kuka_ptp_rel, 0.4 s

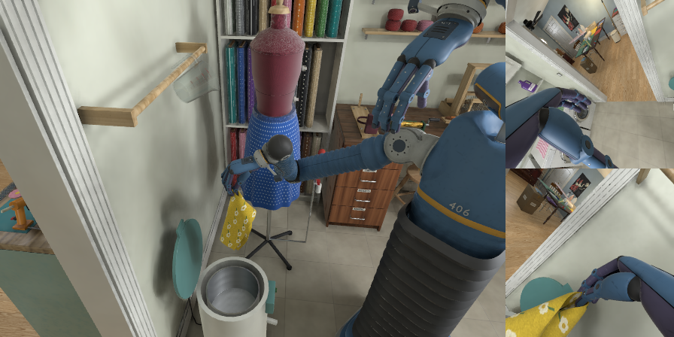R joints 21 52 8 131 23 -102 39, 589 -553 1079, 25 -22 -94, 83 -46 32, 0, tips 14 30 144, 23 43 142, 6 42 142, -10 51 136. L joints 143 19 -87 92 104 -97 74, 530 -82 1536, 0 0 -100, -100 0 0, 116, tips 15 27 139, 23 -111 142, 6 -111 142, -11 -111 137. Torso joints 369. Camera 1048 139 1755, -51 -64 -57, -79 62 0

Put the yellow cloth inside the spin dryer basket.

R: PTP_REL {A1 -6.30, A2 -2.18, A3 1.22, A4 -6.34, A5 5.83, A6 3.78, A7 -3.50}
R: SET_thumb({thumb_x -0.3, thumb_y 1.2, thumb_z -0.3})
L: PTP_REL {A1 -0.06, A2 0.03, A3 -0.03, A4 0.07, A5 -0.03, A6 0.05, A7 0.04}
